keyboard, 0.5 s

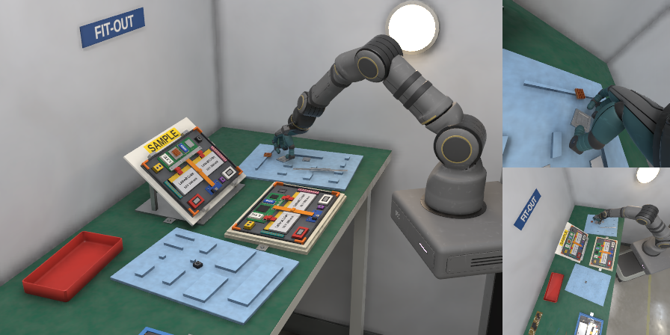R 73 745 1734, -6 100 -4, -51 0 86, 23, tips 14 15 90, 13 64 92, 6 37 62. Base. Camera 764, -1 41 91, 100 3 0

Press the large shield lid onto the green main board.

> f3 w2
